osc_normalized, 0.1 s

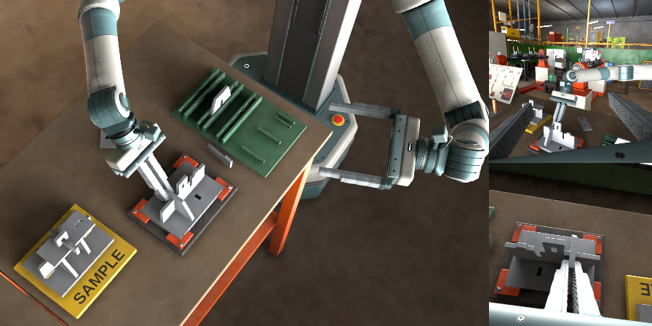R 767 80 76, 2 55 -83, 100 -3 0, 8. L 584 355 346, 39 -92 -7, -90 -40 19, 128. Camera 1288 521 1477, -43 -21 -88, -56 83 8

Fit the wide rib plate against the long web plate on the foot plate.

[0.000, -0.001, -0.018, 0.000, 0.000, 0.000, 1.00, 0.000, 0.000, 0.000, 0.000, 0.000, 0.000, -1.00]
